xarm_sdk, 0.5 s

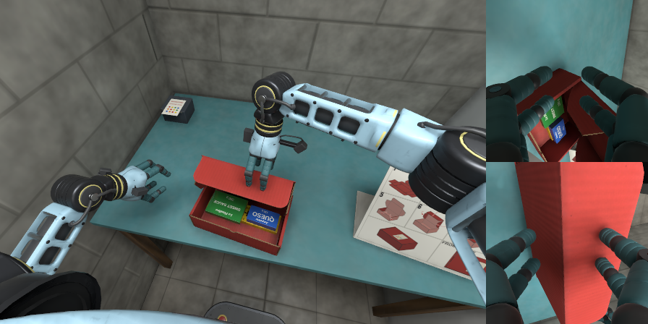R 452 46 1049, -19 2 -98, -97 11 20, 64, tips 18 -40 131, 19 41 131, -19 41 131, -19 -40 131. L 410 334 986, 68 -20 -71, 68 -20 71, 29, tips 19 23 131, 19 -23 131, -19 -23 131, -19 23 131. Base. Head 13 52. Camera 126 19 1512, 60 14 -79, 22 -97 0
right.set_servo_cartesian([452.0, 46.0, 1049.5, 168.7, -0.1, -96.6])
right.set_gripper_position(489)
right.move_thumb(18.3, -39.6, 130.9)
right.move_index(18.6, 40.8, 130.6)
right.move_middle(-18.6, 40.7, 130.7)
right.move_ring(-18.6, -39.6, 130.7)
left.set_servo_cartesian([409.7, 334.4, 985.6, 135.1, 0.3, 73.5])
left.set_gripper_position(222)
left.move_thumb(18.6, 22.5, 131.2)
left.move_index(18.6, -22.8, 130.9)
left.move_middle(-18.6, -22.8, 131.0)
left.move_ring(-18.6, 22.8, 130.9)
base.move(0.0, 0.0, 0.0)
head.move(12.9, 51.9)

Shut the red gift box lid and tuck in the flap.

right.set_servo_cartesian([439.2, 47.9, 1013.9, 166.0, 0.2, -96.5])
right.set_gripper_position(476)
right.move_thumb(18.3, -40.1, 130.5)
right.move_index(18.6, 39.6, 131.1)
right.move_middle(-18.6, 39.5, 131.2)
right.move_ring(-18.6, -39.9, 130.7)
left.set_servo_cartesian([410.0, 334.3, 985.5, 135.1, 0.2, 73.4])
left.set_gripper_position(224)
left.move_index(18.6, -23.0, 130.9)
left.move_middle(-18.6, -22.7, 131.0)
left.move_ring(-18.6, 22.7, 131.0)
